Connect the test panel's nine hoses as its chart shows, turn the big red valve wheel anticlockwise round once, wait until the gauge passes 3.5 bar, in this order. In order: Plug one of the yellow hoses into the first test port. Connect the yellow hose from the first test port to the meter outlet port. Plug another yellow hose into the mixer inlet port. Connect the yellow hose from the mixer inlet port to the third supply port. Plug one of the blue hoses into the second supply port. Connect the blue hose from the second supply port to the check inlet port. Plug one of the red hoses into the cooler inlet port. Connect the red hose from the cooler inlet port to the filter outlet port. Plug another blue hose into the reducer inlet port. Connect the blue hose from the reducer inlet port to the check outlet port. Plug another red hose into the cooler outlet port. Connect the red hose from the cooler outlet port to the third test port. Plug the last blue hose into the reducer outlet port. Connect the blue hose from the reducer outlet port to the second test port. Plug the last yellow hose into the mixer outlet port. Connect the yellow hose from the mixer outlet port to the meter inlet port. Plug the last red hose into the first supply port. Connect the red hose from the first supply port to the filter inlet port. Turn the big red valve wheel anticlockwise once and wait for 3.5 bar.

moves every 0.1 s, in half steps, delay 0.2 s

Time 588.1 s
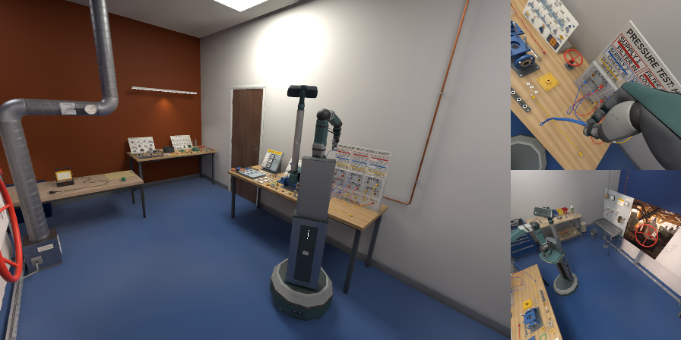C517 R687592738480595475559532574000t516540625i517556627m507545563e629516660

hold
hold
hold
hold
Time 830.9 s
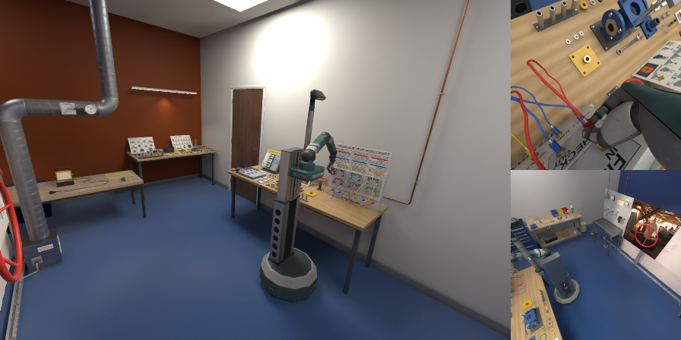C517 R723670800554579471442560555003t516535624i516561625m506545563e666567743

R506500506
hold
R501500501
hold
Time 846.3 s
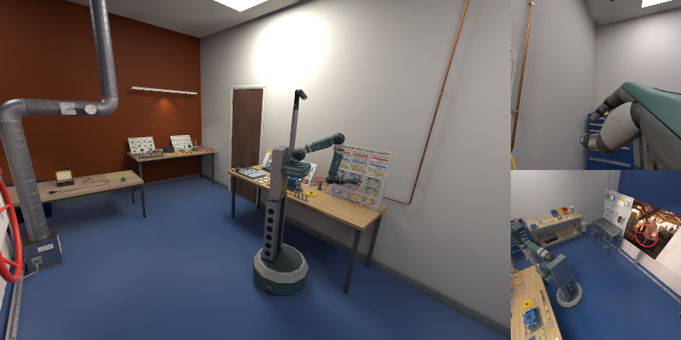C517 R729653682588543521546437438014t515526624i515567626m507544574e672561685

B463498561
B462498565
B460497567
B459497570
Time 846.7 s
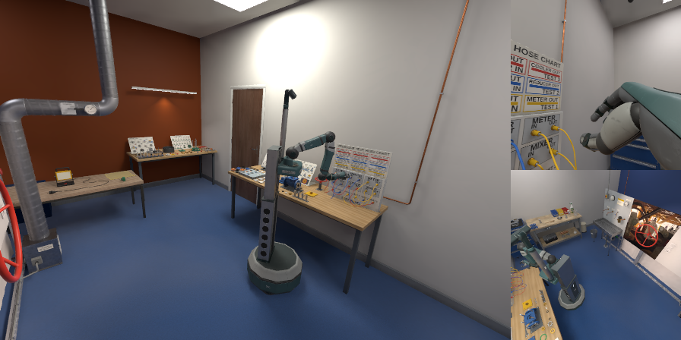C517 R715653719581543539558437449014t515526624i515567626m507544574e656561713

B457497571
B456497573
B455497576
B454496578
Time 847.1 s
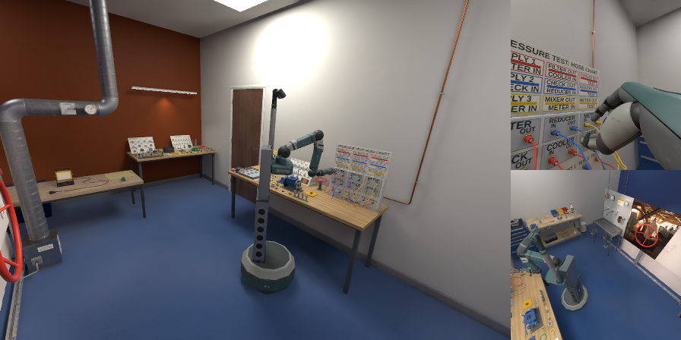C517 R695653749572543554567437461014t515526624i515567626m507544574e642561730

B453496580
R497498500 B452496579
B451496581
B451496583
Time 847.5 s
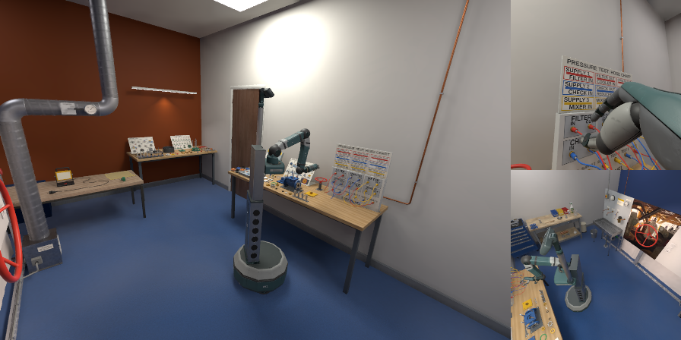C517 R663653781557543569574437478014t515526624i515567626m507544574e615561749

B450496584
B450495584
B449495585
B449495584
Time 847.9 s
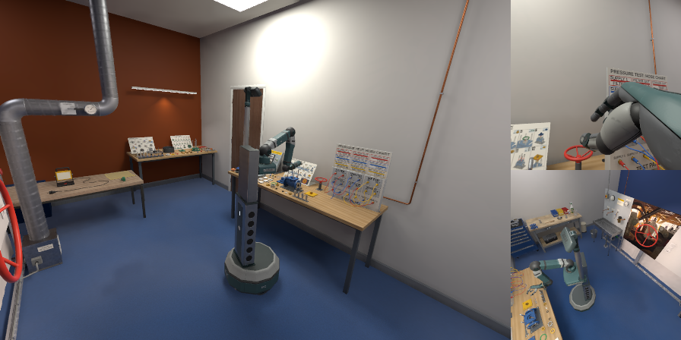C517 R621653805538543582577437498014t515526624i515567626m507544574e583561763

B449495584
B449495585
B449495584
B449495584
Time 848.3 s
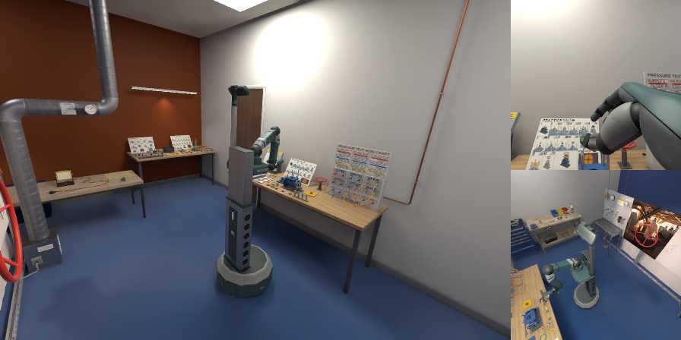C517 R572652818515543589575437518014t515526624i515567626m507544574e547561768

B450495582
B450495581
B451495579
B452496578
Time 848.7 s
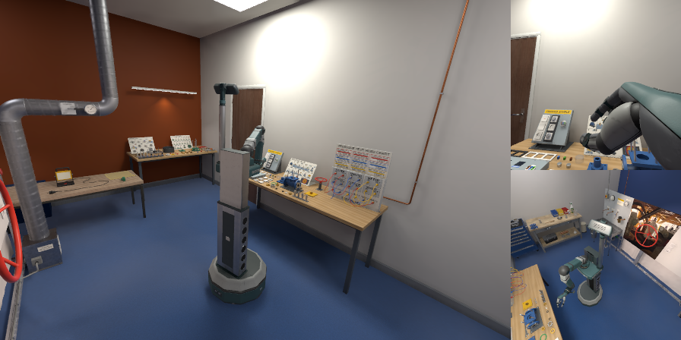C517 R521652818491543590568437538014t515526624i515567626m507544574e510561763

B452496576
B452496576
B454496574
B455496572
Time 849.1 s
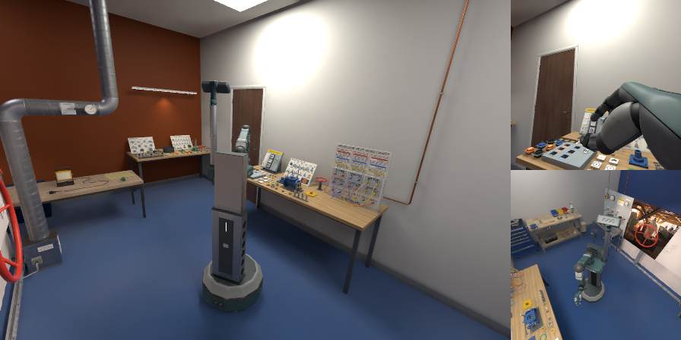C517 R469653803465543583554437556014t515526624i515567626m507544574e471561744

B456497569
B457497566
B458497566
B460497565
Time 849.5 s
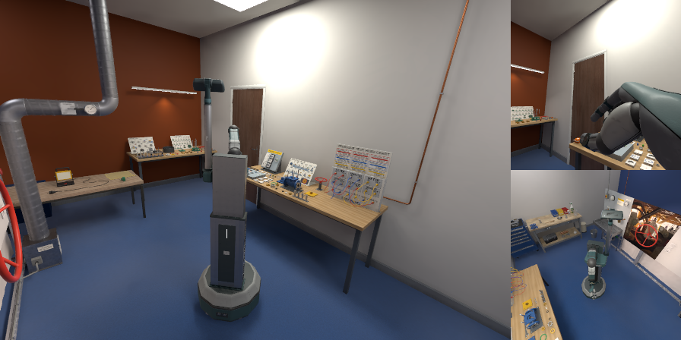C517 R431652780447543573540437567014t515526624i515567626m507544574e447561723

B462497561
B463498558
R501500501 B464498554
B466498553
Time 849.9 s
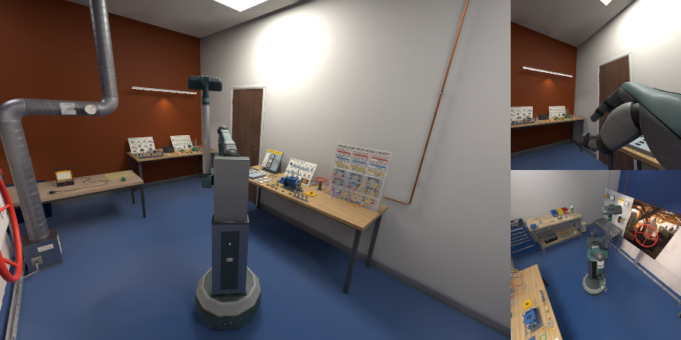C517 R405652755434543561526437573014t515526624i515567626m507544574e433561706

B467498551
B469499547
B471499543
B474499541
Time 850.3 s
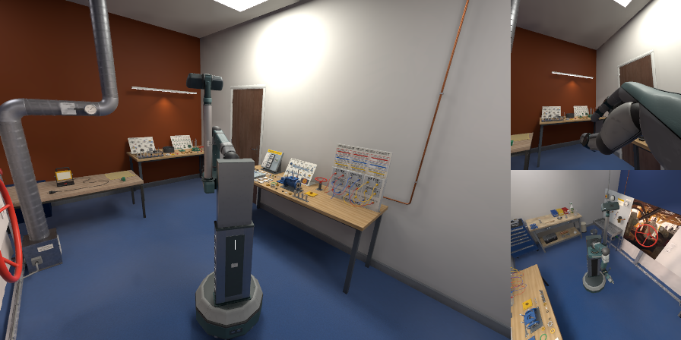C517 R385652727424543549513437576014t515526624i515567626m507544574e422561684

R501500501 B476499538
B478499535
B479499532
B481500528
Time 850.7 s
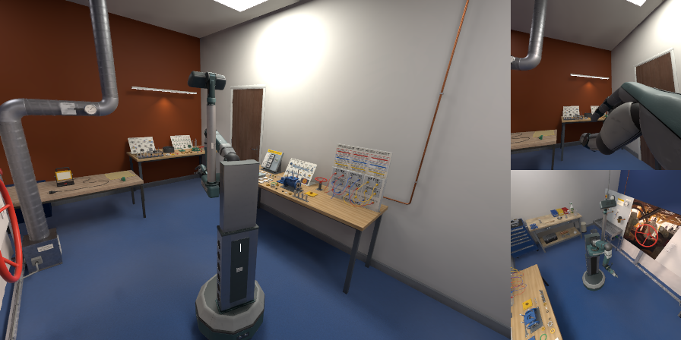C517 R373652704418543538502437577014t515526624i515567626m507544574e416561666

B484500525
B486500523
B488500521
B491500517
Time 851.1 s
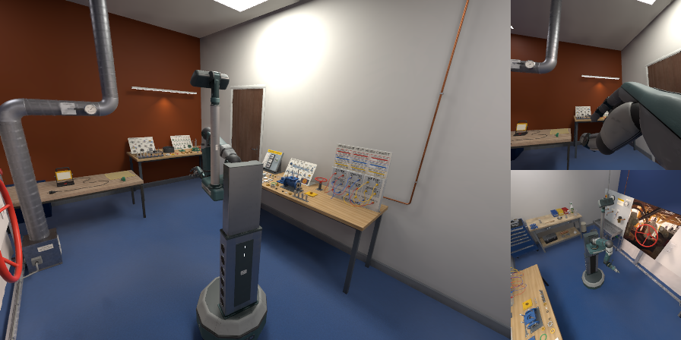C517 R368652687415543530495437577014t515526624i515567626m507544574e414561653

R501500501 B493500514
B495500511
hold
B500500504
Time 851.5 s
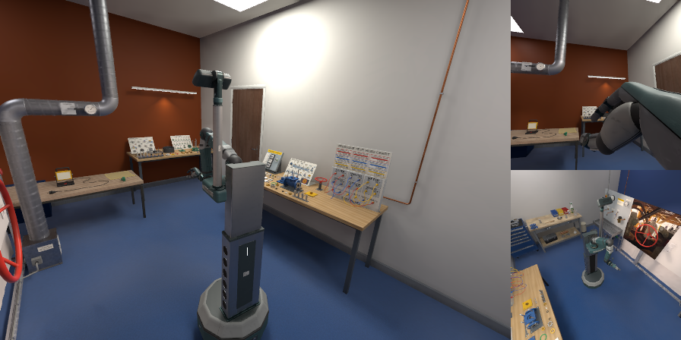C517 R365652678414543526491437577014t515526624i515567626m507544574e413561647

B502500507
B505500513
B508500520
B511500526
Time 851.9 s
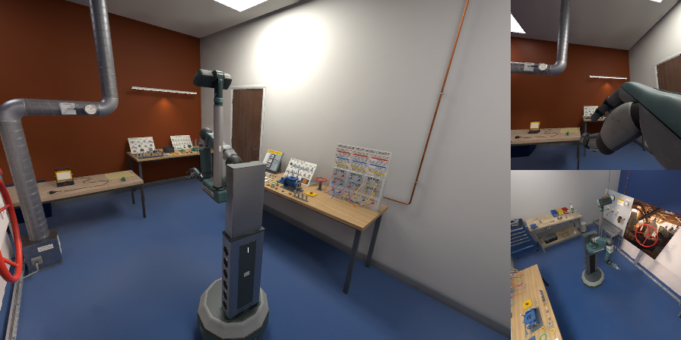C517 R364652676413543525490437577014t515526624i515567626m507544574e412561645

R499500499 B513500532
B516501538
B519501543
B521501548
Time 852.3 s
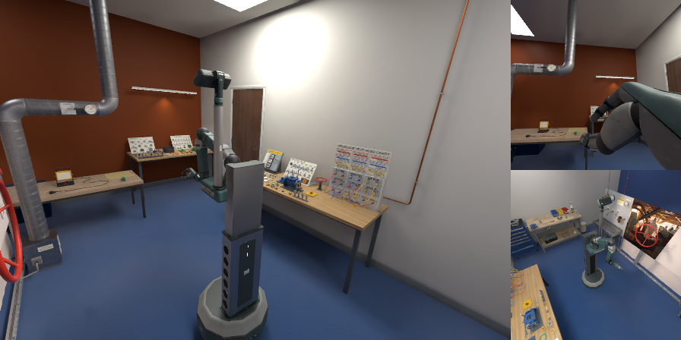C517 R356652672412543518485437576014t515526624i515567626m507544574e405561644

R499502501 B523501554
B526502559
R499500499 B528502565
B530502568
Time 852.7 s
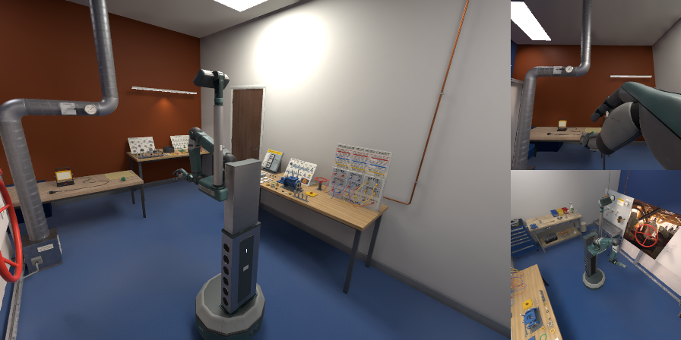C517 R339652661410543506475437573014t515526624i515567626m507544574e392561641

B531502571
B533503575
B535503579
B536503580
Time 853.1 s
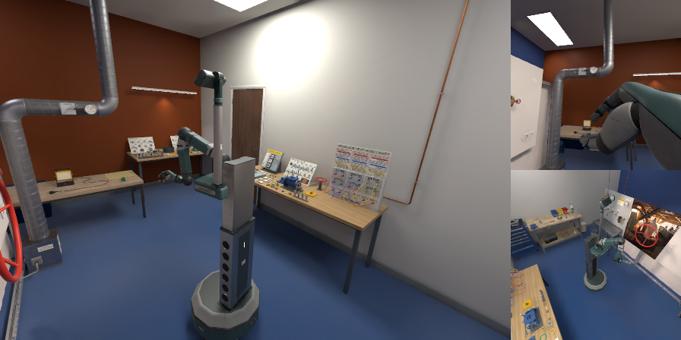C517 R318653642411543488461437567014t515526624i515567626m507544574e374561633

B536503581
B537504583
B538504584
R500500497 B539504583
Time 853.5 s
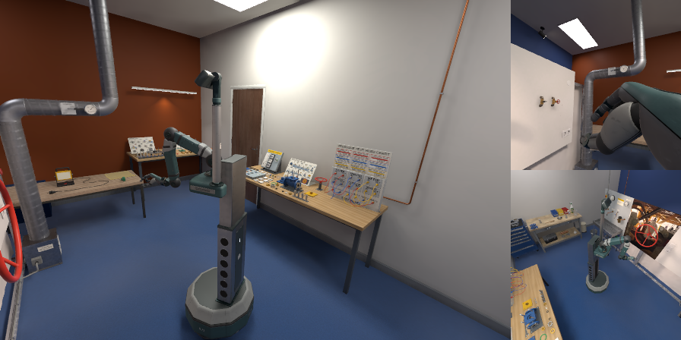C517 R298653614416543467446437555014t515526624i515567626m507544574e355561618

B539504583
B538504583
B538504582
B538504581
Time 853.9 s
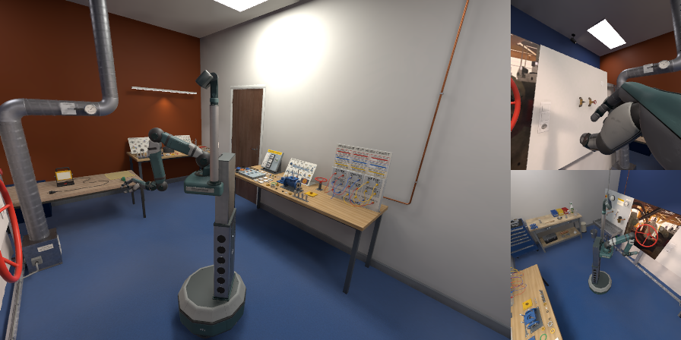C517 R285653579428543446433437539014t515526624i515567626m507544574e339561598

B537504579
B536504577
B535503575
B534503572
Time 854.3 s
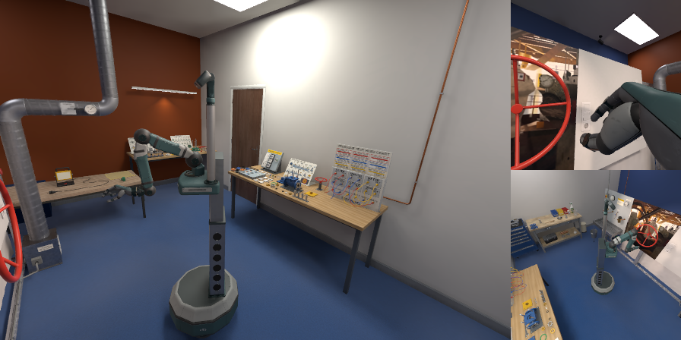C517 R282653543444543430425437521014t515526624i515567626m507544574e329561575

B532503570
R500500500 B530503567
B529503562
B527503557
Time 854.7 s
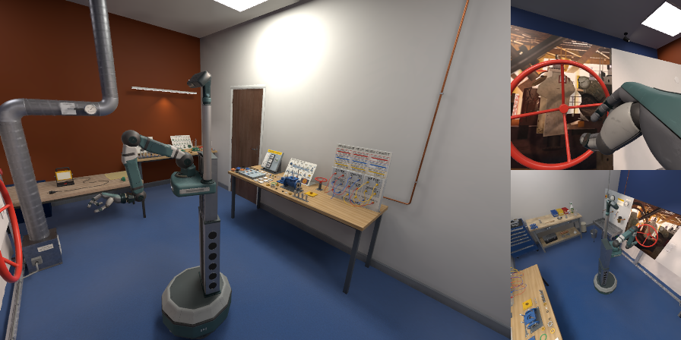C517 R286653510461543419423437503014t515526624i515567626m507544574e325561552

R499500501 B525502552
B523502547
B520502542
B518502537
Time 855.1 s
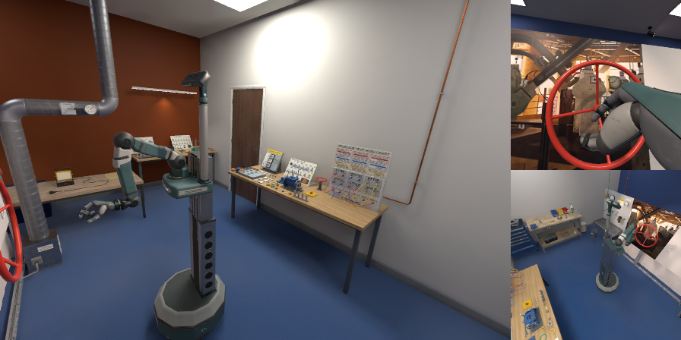C517 R295653485477543413423437489014t515526624i515567626m507544574e325561534

B515502531
B512501526
B510501520
B508501516
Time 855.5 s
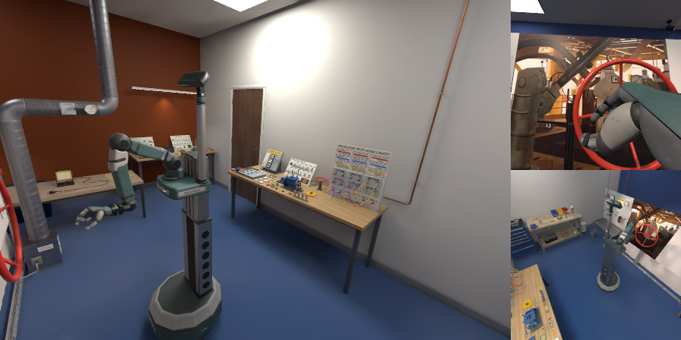C517 R304653470488543411425437479014t515526624i515567626m507544574e328561521

R499500501 B504501510
hold
R500498503
hold
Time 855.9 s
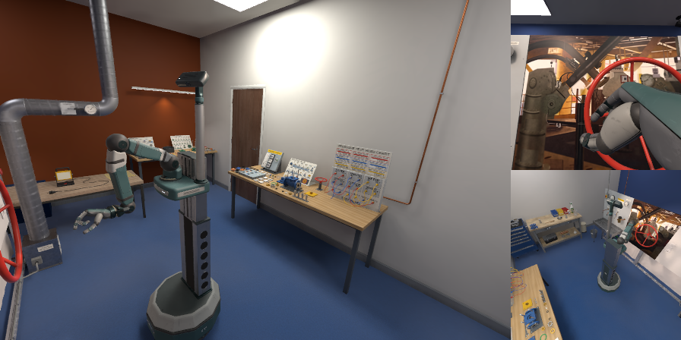C517 R307653464492543410426437476014t515526624i515567626m507544574e328561517

hold
hold
hold
hold
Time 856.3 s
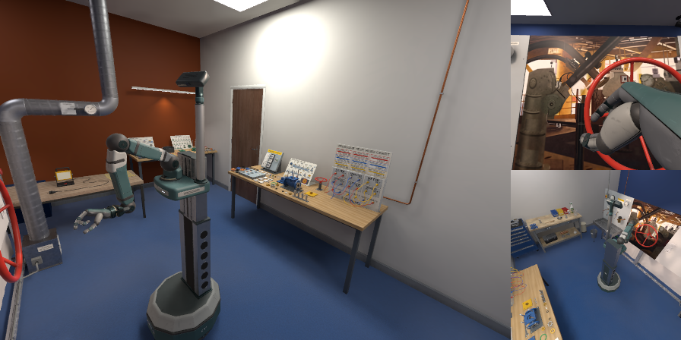C517 R307652464492543410426437476014t515526624i515567626m507544574e329561517

hold
hold
Rt503502500i499503500m500500501 B500500500
Rt525513498i500519500m499499512
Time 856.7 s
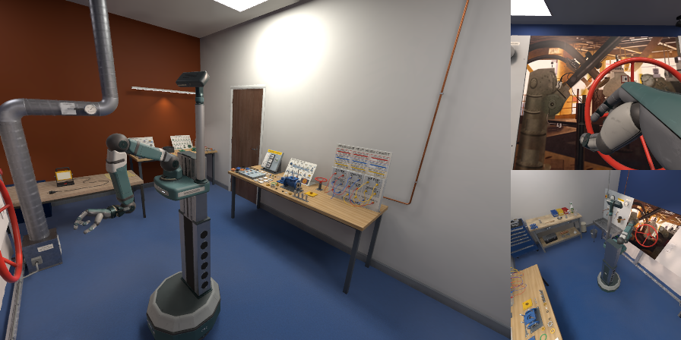C517 R308652464492543410426437476014t515526624i515567626m507544574e329561517

Rt546532487i500548492m497525544
Rt548549470i507561481m496576547
Rt525559457i508552476m499607514
Rt496551460i509530479m501587485
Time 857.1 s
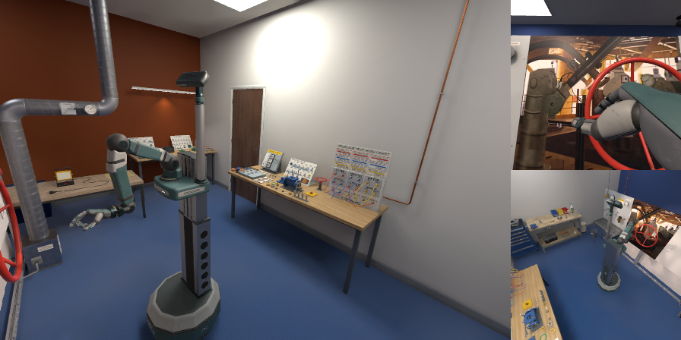C517 R308652464492543410426437476020t559553614i516611620m504566618e329561517

Rt490529476i507514487
Rt488514489
Rt494505497i502503496m500503496
R496498501501502501500
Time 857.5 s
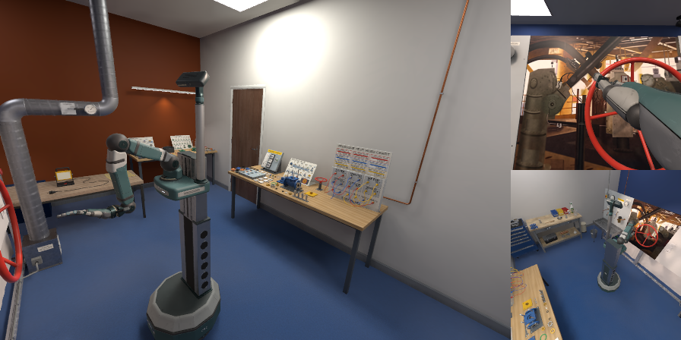C517 R308652464492543410426437476031t561601576i526641599m505652604e329561517

R487492507506504503500t497501501i500501499m500501499
R476486513510506504500
R465480519513508507500t501499500
R454476525519510510500t499500500
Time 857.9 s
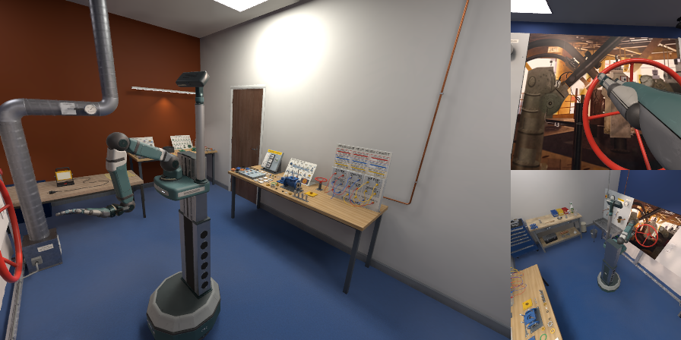C517 R306651465490546412427436475029t556604574i527643597m505654602e328560518

R444470529524512509500t500500499
R434464534527514512500t500501500
R431464537528514511500
R430464535530512509500
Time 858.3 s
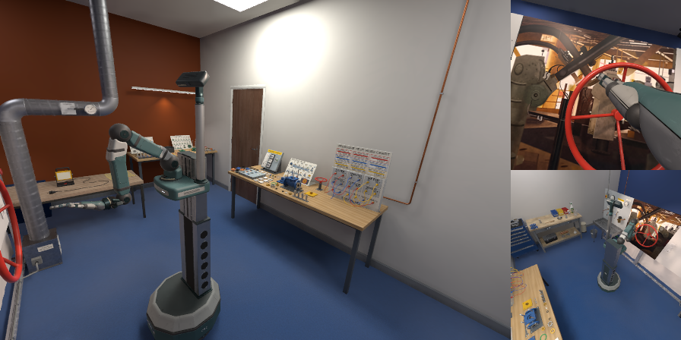C517 R295646471479557421429435472030t555604574i527643597m505654602e327550526

R429462537530512509500t500500501
R427462538530512509500
R426462537531510508500
R426462537533508507500
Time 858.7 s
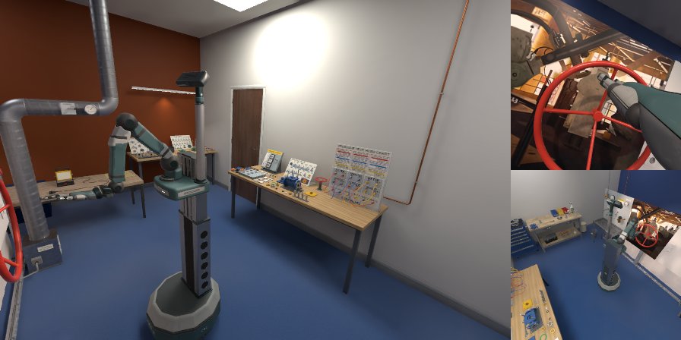C517 R279639479468571437431437464030t556604574i527643597m505654602e329537540

R429464537531508505500
R434466534527506504500t500501500
R444472529524504504500t498501500
R455478523518502504500t499501500
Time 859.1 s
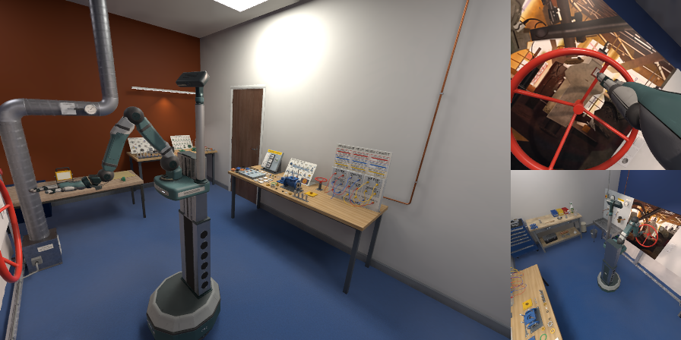C517 R263632486461582457432444454030t557603575i527643597m505654602e333529552

R466484518513502501500t501500500
R480490512507502501500
R492496506
Rt497501500
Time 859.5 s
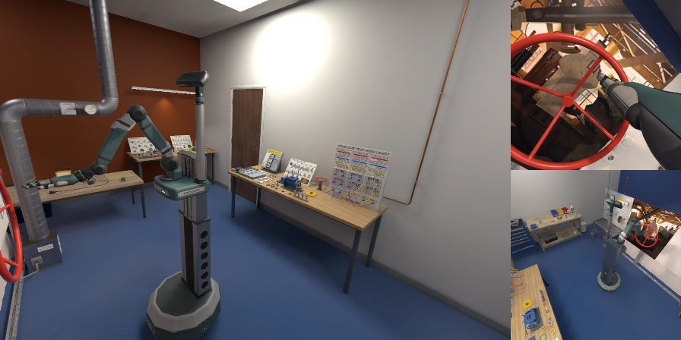C517 R255627491459586468432449448030t557604574i527643597m505654602e335526557

hold
hold
R484500485t499500500
R468502467500498500500t501500500
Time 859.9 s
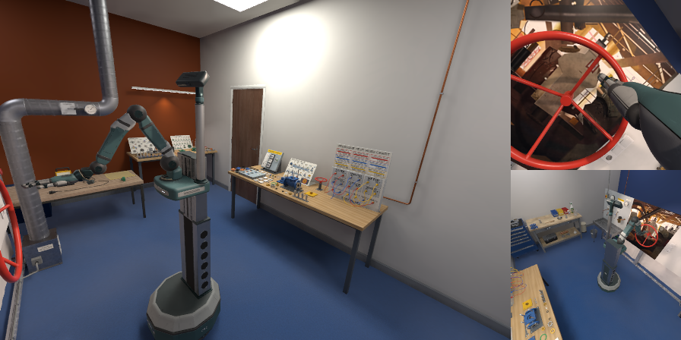C517 R254627491459586469432448448029t555604574i527643597m505654602e335526557

R455502451
R448502441500498500500
R442500439500498500500
R442500439500498500500
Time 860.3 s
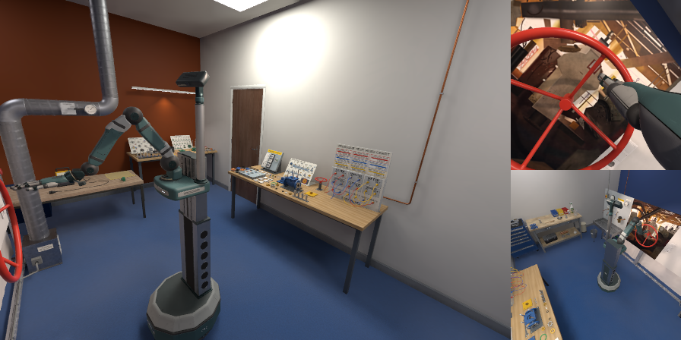C517 R247627483459586469432449447029t555604574i527643597m505654602e331529554

R445500444
R450500451
R458500463
R471498469499498501500
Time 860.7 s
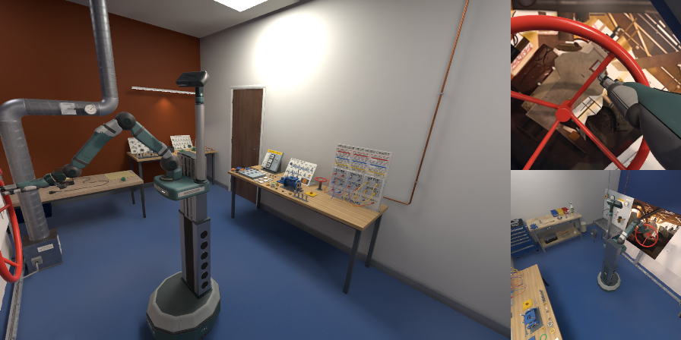C517 R234628471460586468433449446029t555604574i527643597m505654602e324536547

R498496470499496501500
R523496467499494501500
R539500457499490501500
R549506447500488500500
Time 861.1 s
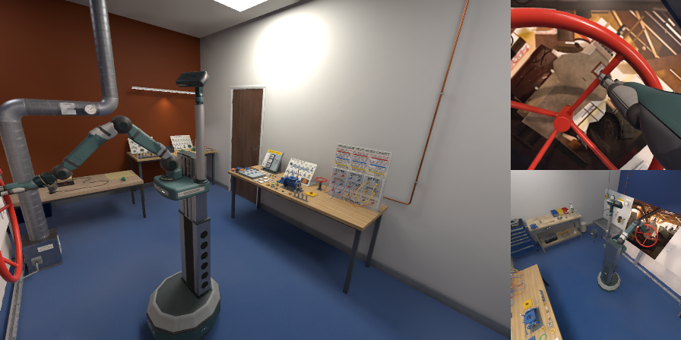C517 R231627464461586467434449445029t555604574i527643597m505654602e320541543

R561520434501486501500
R572534420503482503500i511500501m501500499
R576552415506480503500i513499502
R572568422507482504500i514498503m501500500
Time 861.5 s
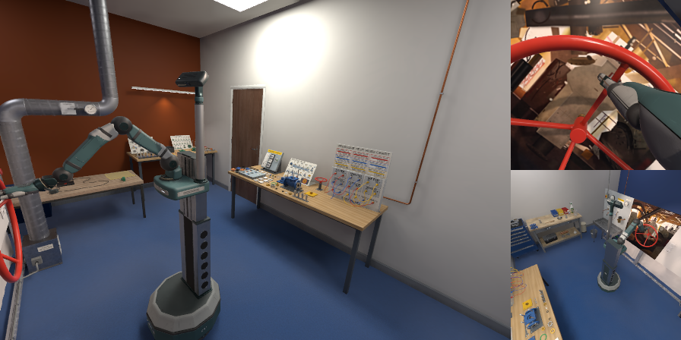C517 R240629454464585462437448442030t555604574i516645595m503654602e322542540

R561582434507482504500i515497504m501500501
R556592442506486503500i515496505m500500501
R546602453506488503500i514495506
R538614461507490504500i514494507
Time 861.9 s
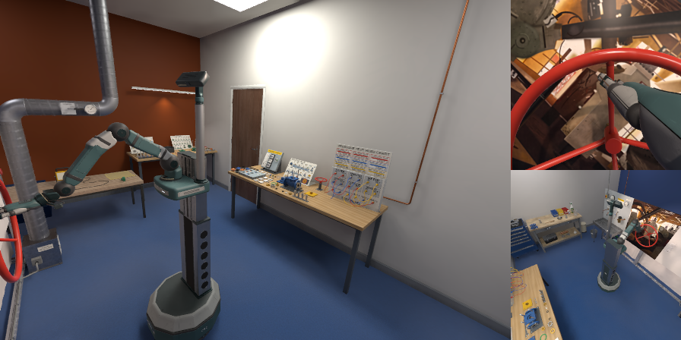C517 R252643440468585459443448436032t555604574i521647592m504654602e323549530

R528622474507492504500i512494507
R520626486507494501500i510491510m501499501
R508628500i506493508
R496628513508500500500i505492509
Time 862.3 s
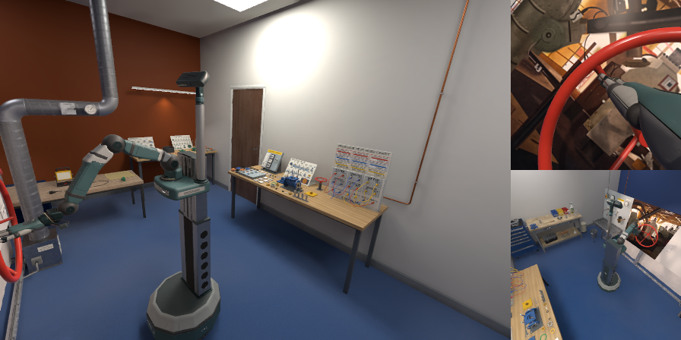C517 R258667433468584457447446434033t555604574i532648591m504657597e319568519

R483624526507504498500i503492509m500494507
R472620537506506497500i501492509m499491511
R461612549506510497500i498493508m497489513
R454600559504512496500i496495506m496488515
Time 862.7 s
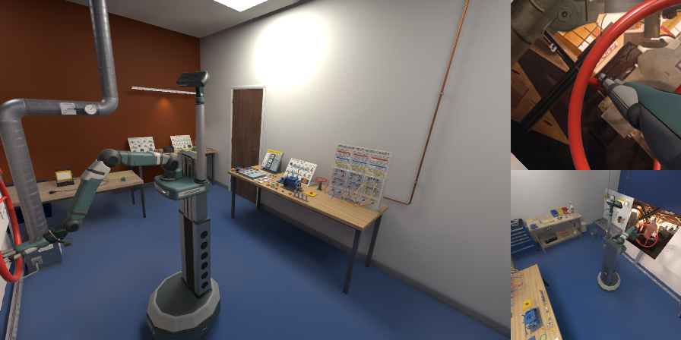C517 R254690437466584458447446434032t555604574i537642598m509661591e314586516

R445586569503514494500i495497503m495487516
R439574577501516493500i493503497m494487517
R434558583501518493500i494506494m488486517
R427542588500520492500i495506494m484486517
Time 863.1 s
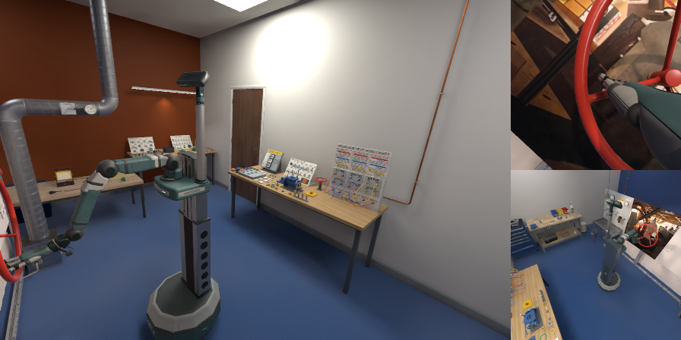C517 R244705448462584462443446438029t555604574i531637603m516659593e308600520

R422524589498522490500m482487516
R421508590497522492500m481490512
R420488589497522492500m480489512
R421468588497522492500m480492507
